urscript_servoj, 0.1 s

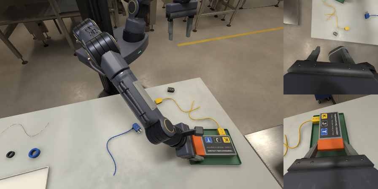R joints 17 67 -5 44 37 44 96, 758 -287 21, 56 46 -69, 64 -77 0, 83. L joints -5 35 47 85 136 -75 22, 474 -12 266, 22 -14 -97, -58 -82 -1, 71. Torso joints 475. Camera 705 -552 575, -40 47 -79, 78 63 -2
servoj([0.2945, 1.1774, -0.0810, 0.7594, 0.6412, 0.7758, 1.6674]) # right
rq_move(63) # right
servoj([-0.0883, 0.6076, 0.8151, 1.4813, 2.3766, -1.3006, 0.3916]) # left
rq_move(91) # left
set_torso([0.475])

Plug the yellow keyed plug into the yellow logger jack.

servoj([0.2970, 1.1775, -0.0766, 0.7626, 0.6440, 0.7713, 1.6598]) # right
rq_move(38) # right
